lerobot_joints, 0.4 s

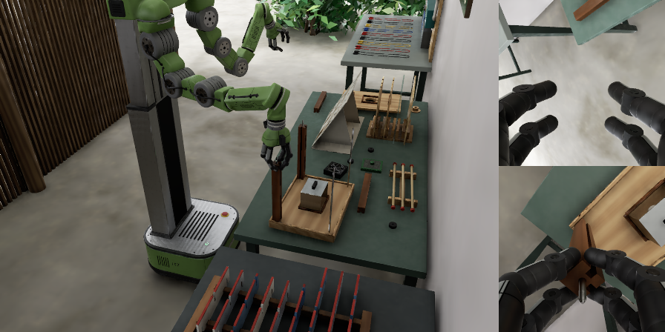R joints 22 34 46 27 129 136 64, 607 -414 274, 0 0 -100, 74 68 0, 2, tips 19 -8 146, 18 10 146, -18 9 146, -18 -9 146. L joints 63 27 1 119 121 147 121, 327 666 354, 27 51 -82, -39 -72 -57, 46, tips 19 31 147, 18 -31 147, -18 -31 147, -18 31 147. Torso joints 739. Base. Camera 965 -1646 1085, -29 79 -54, 94 33 -4
{"right_j1.pos": 22.5, "right_j2.pos": 33.8, "right_j3.pos": 46.3, "right_j4.pos": 26.9, "right_j5.pos": 128.8, "right_j6.pos": 136.3, "right_j7.pos": 63.6, "right_grip.pos": 2, "right_thumb_x.pos": 19.0, "right_thumb_y.pos": -8.1, "right_thumb_z.pos": 146.0, "right_index_x.pos": 18.4, "right_index_y.pos": 10.0, "right_index_z.pos": 145.7, "right_middle_x.pos": -18.4, "right_middle_y.pos": 9.3, "right_middle_z.pos": 145.6, "right_ring_x.pos": -18.4, "right_ring_y.pos": -9.2, "right_ring_z.pos": 145.6, "left_j1.pos": 62.5, "left_j2.pos": 27.2, "left_j3.pos": 1.0, "left_j4.pos": 118.8, "left_j5.pos": 121.3, "left_j6.pos": 146.6, "left_j7.pos": 120.7, "left_grip.pos": 36, "left_thumb_x.pos": 18.8, "left_thumb_y.pos": 30.9, "left_thumb_z.pos": 147.0, "left_index_x.pos": 18.4, "left_index_y.pos": -30.7, "left_index_z.pos": 146.6, "left_middle_x.pos": -18.4, "left_middle_y.pos": -30.9, "left_middle_z.pos": 146.6, "left_ring_x.pos": -18.4, "left_ring_y.pos": 30.9, "left_ring_z.pos": 146.7, "t1.pos": 739.1, "forward.pos": 0.0, "left.pos": 0.0, "turn_left.pos": 0.0}

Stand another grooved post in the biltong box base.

{"right_j1.pos": 22.5, "right_j2.pos": 33.7, "right_j3.pos": 46.1, "right_j4.pos": 27.1, "right_j5.pos": 128.9, "right_j6.pos": 136.1, "right_j7.pos": 63.8, "right_grip.pos": 6, "right_thumb_x.pos": 19.2, "right_thumb_y.pos": -11.2, "right_thumb_z.pos": 146.2, "right_index_x.pos": 18.4, "right_index_y.pos": 13.2, "right_index_z.pos": 146.0, "right_middle_x.pos": -18.4, "right_middle_y.pos": 12.5, "right_middle_z.pos": 146.1, "right_ring_x.pos": -18.4, "right_ring_y.pos": -12.3, "right_ring_z.pos": 146.1, "left_j1.pos": 62.5, "left_j2.pos": 27.2, "left_j3.pos": 1.0, "left_j4.pos": 118.8, "left_j5.pos": 121.2, "left_j6.pos": 146.6, "left_j7.pos": 120.7, "left_grip.pos": 37, "left_thumb_x.pos": 18.8, "left_thumb_y.pos": 31.0, "left_thumb_z.pos": 147.0, "left_index_x.pos": 18.4, "left_index_y.pos": -31.3, "left_index_z.pos": 146.9, "left_middle_x.pos": -18.4, "left_middle_y.pos": -31.1, "left_middle_z.pos": 146.7, "left_ring_x.pos": -18.4, "left_ring_y.pos": 31.2, "left_ring_z.pos": 146.8, "t1.pos": 739.1, "forward.pos": -0.1, "left.pos": 0.1, "turn_left.pos": 0.0}
